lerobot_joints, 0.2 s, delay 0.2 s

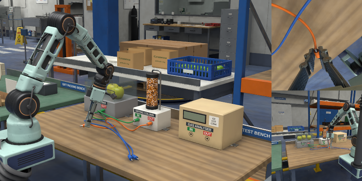R joints 8 27 12 109 8 59 -144, 418 64 78, -25 19 -95, -62 -79 0, 14. Torso joints 287. Base. Camera -744 -1306 651, 72 65 -22, 67 -74 0
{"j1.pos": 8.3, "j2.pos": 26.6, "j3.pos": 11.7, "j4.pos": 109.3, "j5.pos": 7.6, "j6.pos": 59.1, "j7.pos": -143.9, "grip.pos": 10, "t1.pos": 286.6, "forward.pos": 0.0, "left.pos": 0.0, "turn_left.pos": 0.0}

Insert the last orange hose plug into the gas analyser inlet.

{"j1.pos": 11.9, "j2.pos": 23.2, "j3.pos": 9.9, "j4.pos": 105.8, "j5.pos": 10.3, "j6.pos": 65.6, "j7.pos": -140.6, "grip.pos": 0, "t1.pos": 286.5, "forward.pos": 0.0, "left.pos": -0.1, "turn_left.pos": 0.0}
